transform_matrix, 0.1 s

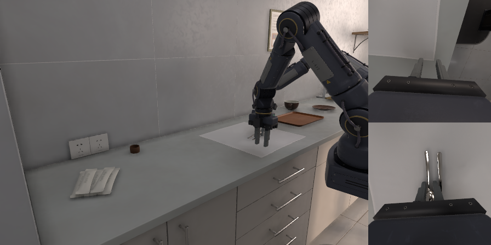R 548 -83 17, -1 20 -98, 100 6 0, 16. L 415 144 61, 0 0 -100, -100 9 0, 32. Base. Camera -66 1044 430, 70 -66 -27, -69 -72 -3
right matrix: -0.057 0.998 -0.015 0.548 0.978 0.059 0.198 -0.083 0.199 -0.003 -0.980 0.017; gripper: 0.016
left matrix: -0.085 -0.996 -0.002 0.415 -0.996 0.085 0.000 0.144 0.001 0.002 -1.000 0.061; gripper: 0.032
base: 0.000 0.000 0.000

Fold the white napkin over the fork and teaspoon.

right matrix: -0.057 0.998 -0.013 0.548 0.978 0.059 0.198 -0.084 0.199 -0.002 -0.980 0.018
left matrix: -0.085 -0.996 -0.001 0.415 -0.996 0.085 -0.001 0.144 0.001 0.001 -1.000 0.061
